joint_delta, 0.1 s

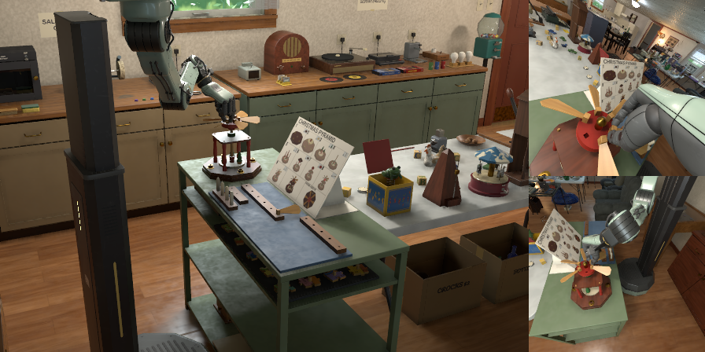R joints -55 42 61 -43 -112 108, 557 427 1051, 16 1 -99, 44 -90 6, 2, tips 20 41 149, 22 71 150, 8 54 76, -13 52 67. Torso joints 786. Base. Camera -529 -1707 1772, 47 79 -38, 86 -51 1

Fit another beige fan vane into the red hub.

R500500500500500500504t500496500i499504500m500500501r500500500 B500500500
